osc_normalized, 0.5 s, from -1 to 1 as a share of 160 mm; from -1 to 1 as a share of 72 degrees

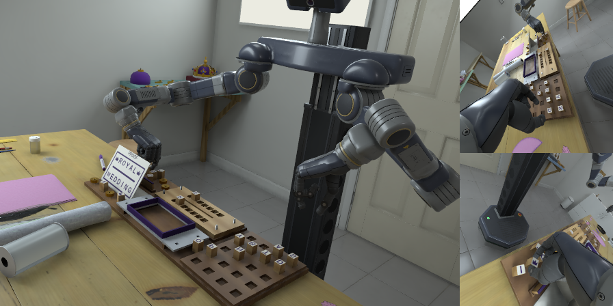R 415 -319 51, 0 0 -100, -54 84 0, 5, tips 15 32 124, 16 61 125, 6 44 71, -10 40 62, -21 40 56. L 415 330 185, 0 0 -100, -31 95 0, 13, tips 15 -27 124, 15 -66 125, 6 -43 74, -10 -40 66, -22 -39 60. Base. Camera 1062 742 530, -66 -69 -32, -74 66 10

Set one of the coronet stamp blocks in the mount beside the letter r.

[0.009, 0.180, 0.230, -0.002, 0.000, -0.194, 1.00, 0.000, 0.000, 0.000, 0.000, 0.000, 0.000, 0.001, 0.001, -0.019, 0.001, 0.002, -0.015, -0.003, 0.004, -0.009, 0.000, 0.000, 0.000, 0.000, 0.000, 0.000, 0.73, 0.000, 0.000, 0.000, 0.000, 0.000, 0.000, 0.000, 0.000, 0.000, 0.000, 0.000, 0.000, 0.000, 0.000, 0.000, 0.000, 0.000, 0.000]
